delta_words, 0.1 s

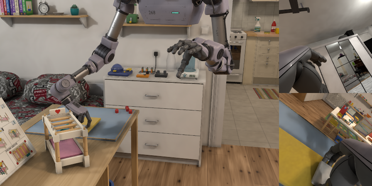R -311 623 1512, 0 100 1, 98 0 -20, 50, tips 14 14 124, 23 79 125, 5 79 125, -12 41 57, -27 38 53. L 125 202 1047, -63 54 -56, 27 83 50, 96, tips 15 12 123, 26 -105 124, 5 -106 125, -16 -106 122, -40 -102 103. Base. Camera 679, 0 28 96, 100 0 0

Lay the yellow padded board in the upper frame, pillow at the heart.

R left 3 up 45 near 7 cw 6 close 15t504540488i498479496m500478494r500500500l500501498 L right 0 B500500500
